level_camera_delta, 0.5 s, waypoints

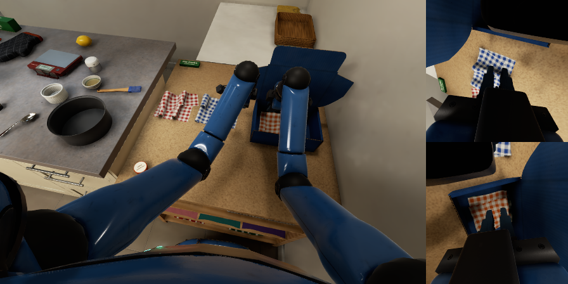R 242 564 554, -2 91 41, 19 -40 90, 16. L 128 564 575, 11 92 38, -19 39 -90, 16. Base. Head 7 56. Camera 731, 0 83 56, 100 0 0

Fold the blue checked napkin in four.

R503500499500500500500 L502500499500500500500 B506572500 E501499
